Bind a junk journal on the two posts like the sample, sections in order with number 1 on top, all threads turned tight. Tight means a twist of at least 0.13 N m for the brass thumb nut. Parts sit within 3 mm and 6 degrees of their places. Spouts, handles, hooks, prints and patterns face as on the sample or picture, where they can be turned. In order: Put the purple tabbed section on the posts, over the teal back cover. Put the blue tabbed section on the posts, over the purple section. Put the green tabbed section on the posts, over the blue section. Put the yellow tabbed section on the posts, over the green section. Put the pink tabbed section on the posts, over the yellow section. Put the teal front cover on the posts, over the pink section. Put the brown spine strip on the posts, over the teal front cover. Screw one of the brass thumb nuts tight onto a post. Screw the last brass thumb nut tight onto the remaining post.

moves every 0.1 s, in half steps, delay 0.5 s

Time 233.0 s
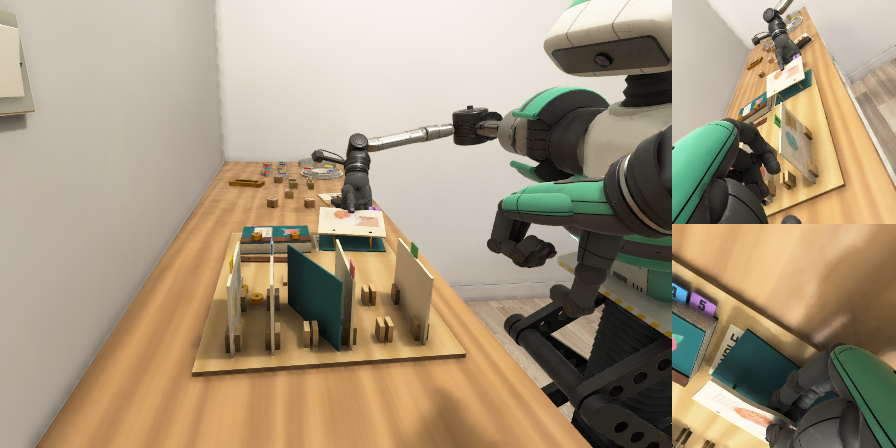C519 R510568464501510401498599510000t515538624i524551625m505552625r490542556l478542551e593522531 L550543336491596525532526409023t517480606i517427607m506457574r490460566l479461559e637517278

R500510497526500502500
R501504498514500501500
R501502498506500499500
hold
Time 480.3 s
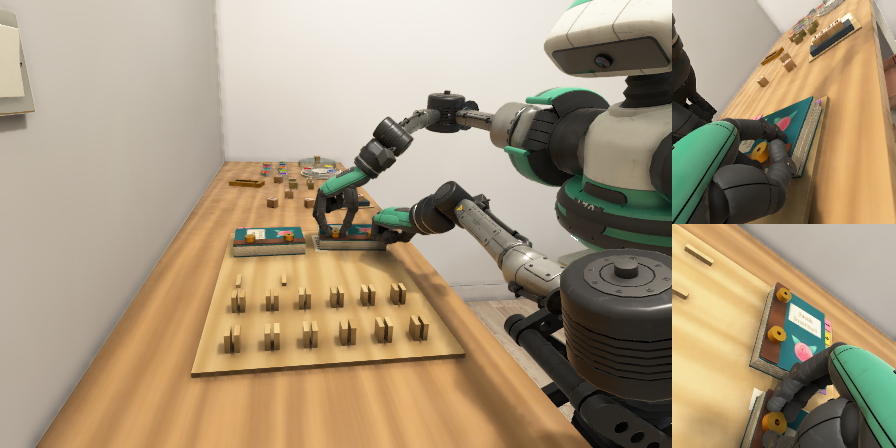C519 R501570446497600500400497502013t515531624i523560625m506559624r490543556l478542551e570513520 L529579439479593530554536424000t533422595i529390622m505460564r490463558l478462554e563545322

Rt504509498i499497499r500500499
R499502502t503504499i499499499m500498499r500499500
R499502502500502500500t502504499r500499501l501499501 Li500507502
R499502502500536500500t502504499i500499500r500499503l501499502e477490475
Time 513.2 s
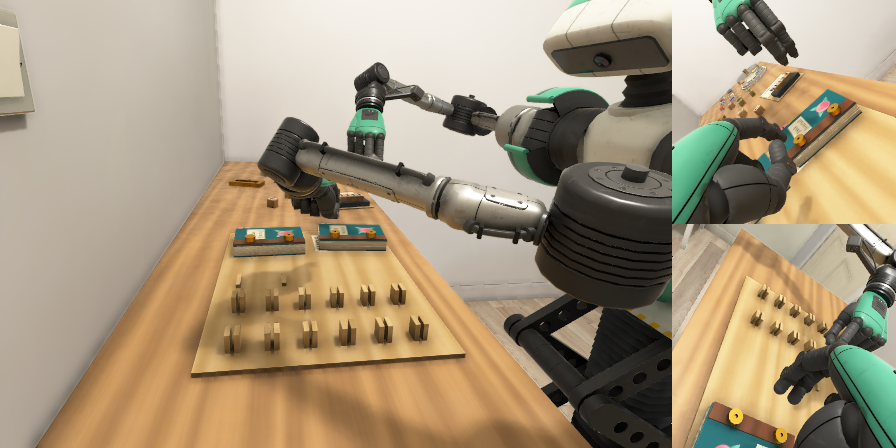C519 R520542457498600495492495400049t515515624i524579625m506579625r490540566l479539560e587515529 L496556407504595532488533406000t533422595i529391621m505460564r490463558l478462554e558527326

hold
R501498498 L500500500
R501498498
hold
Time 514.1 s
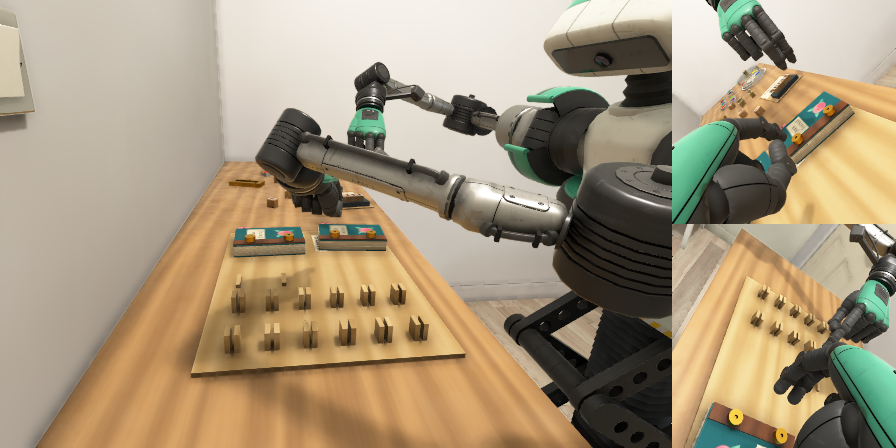C519 R520542456498600495492495400049t515515624i524579625m506579625r490540566l479539560e587515529 L497553401504595532488533406000t533422595i529390621m505460564r490463558l478462554e559526322

Lt486570512i495503502m499436544r498443555l495460551
Lt487549500m499446519r498438531l494429529
Lr500459507l495446507
Lm500490499r500481499l497477496
Lt499503499r500489499l500493497
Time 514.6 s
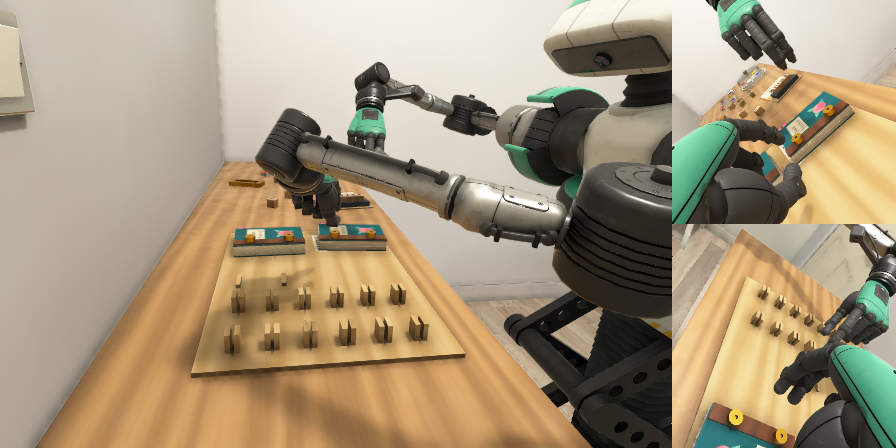C519 R520542456498600495492495400049t515515624i524579625m506579625r490540566l479539560e587515529 L497553401504595532488533406000t532439612i526391622m505462581r490466568l479465559e559526322

Ll500495498
Ll499496498
Ll499497499
hold
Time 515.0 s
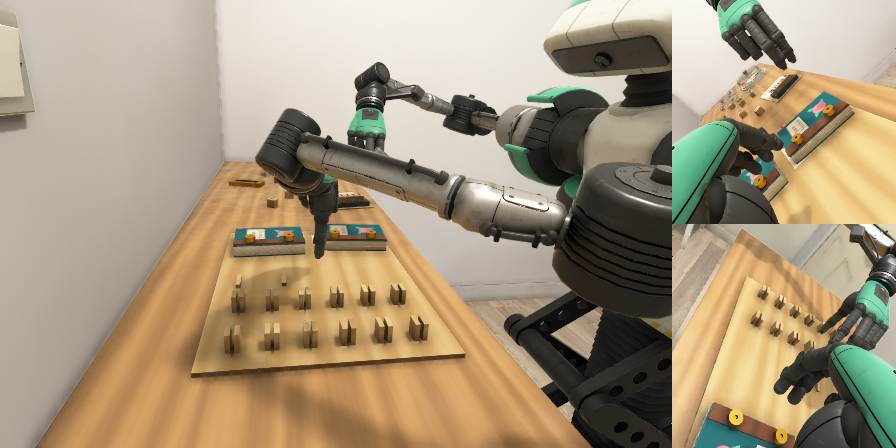C519 R520542456498600495492495400049t515515624i524579625m506579625r490540566l479539560e587515529 L497553401504595532488533406096t515510624i521394624m504396626r488402623l473402605e559526322

hold
hold
hold
hold
hold
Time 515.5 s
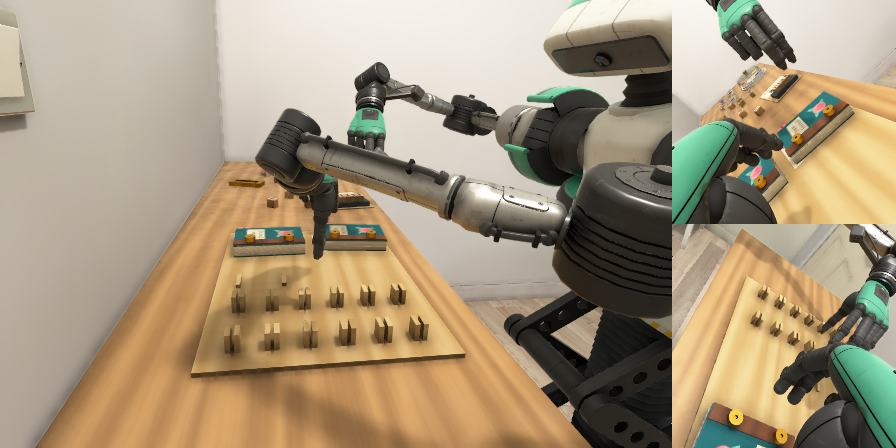C519 R520542456498600495492495400049t515515624i524579625m506579625r490540566l479539560e587515529 L497553401504595532488533406096t515512623i521394624m504394625r488394622l472397603e559526322

hold
hold
hold
hold
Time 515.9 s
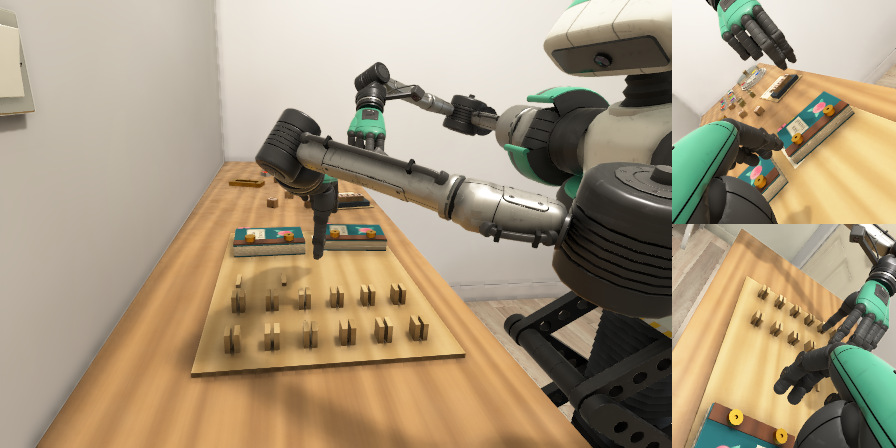C519 R520542456498600495492495400049t515515624i524579625m506579625r490540566l479539560e587515529 L497553401504595532488533406096t515512623i521394624m504394625r488394622l472396602e559526322

hold
hold
hold
hold
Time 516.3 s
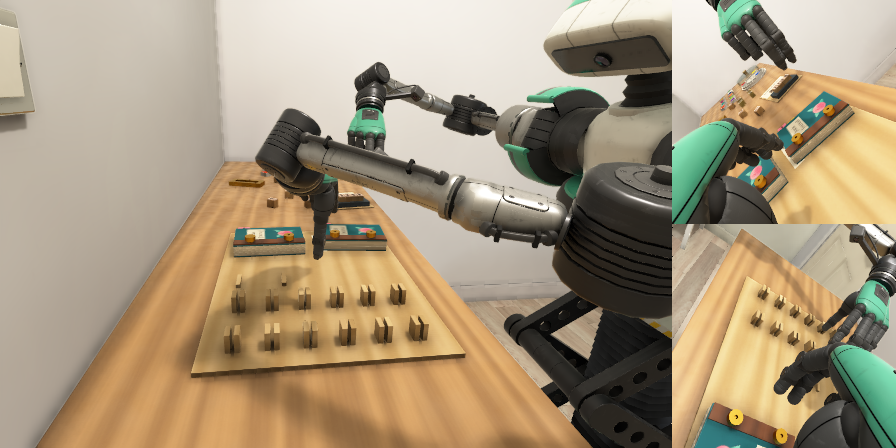C519 R520542456498600495492495400049t515515624i524579625m506579625r490540566l479539560e587515529 L497553401504595532488533406096t515512623i521394624m504394625r488394622l472396602e559526322

done
